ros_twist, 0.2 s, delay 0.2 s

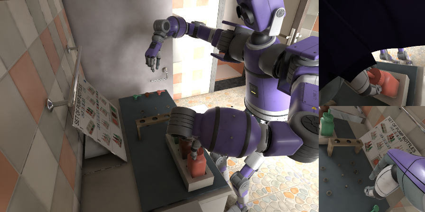R 394 -362 1065, 0 0 -100, 84 54 0, 10, tips 15 29 124, 15 65 125, 6 43 74, -10 40 65. L 466 176 986, 1 0 -100, 81 59 1, 41, tips 16 -18 124, 24 -74 126, 6 -74 125, -10 -43 56. Base. Camera 744 548 1497, -30 -76 -57, -92 40 -5

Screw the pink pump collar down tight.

right_twist: {linear: {x: 0.000, y: 0.000, z: 0.000}, angular: {x: 0.00, y: 0.00, z: 0.00}}
right_gripper: {position: 0.010}
right_thumb: {thumb_x: 0.000, thumb_y: 0.000, thumb_z: 0.000}
right_index: {index_x: 0.000, index_y: 0.000, index_z: 0.000}
right_middle: {middle_x: 0.000, middle_y: 0.000, middle_z: 0.000}
right_ring: {ring_x: 0.000, ring_y: 0.000, ring_z: 0.000}
left_twist: {linear: {x: 0.001, y: 0.001, z: -0.002}, angular: {x: -0.01, y: 0.01, z: 2.16}}
left_gripper: {position: 0.050}
left_thumb: {thumb_x: 0.000, thumb_y: -0.006, thumb_z: 0.000}
left_index: {index_x: 0.000, index_y: 0.000, index_z: 0.000}
left_middle: {middle_x: 0.000, middle_y: 0.000, middle_z: 0.000}
left_ring: {ring_x: 0.000, ring_y: -0.001, ring_z: 0.010}
cmd_vel: {linear: {x: 0.000, y: 0.000}, angular: {z: 0.00}}
